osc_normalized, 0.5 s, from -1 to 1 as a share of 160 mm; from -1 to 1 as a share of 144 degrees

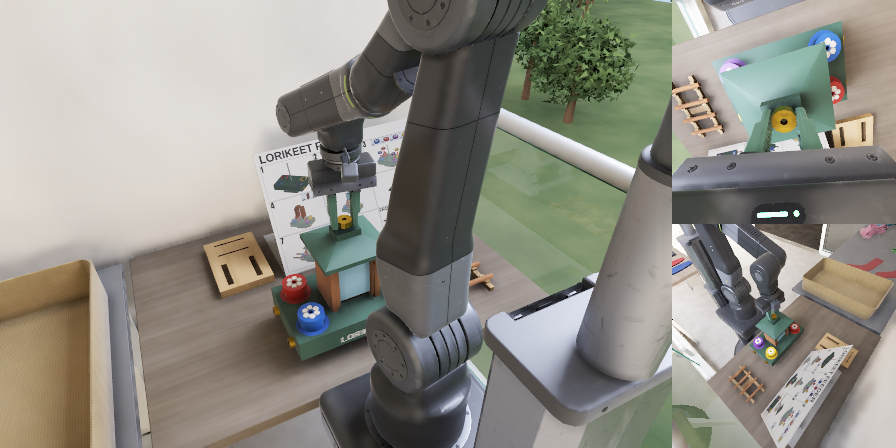R 350 -18 259, 0 0 -100, 18 98 0, 27. Base. Camera -294 258 738, 76 -31 -57, -41 -91 -6

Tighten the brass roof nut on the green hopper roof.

[0.000, 0.000, 0.000, 0.001, -0.001, -0.328, 1.00, 0.000, 0.000, 0.000]
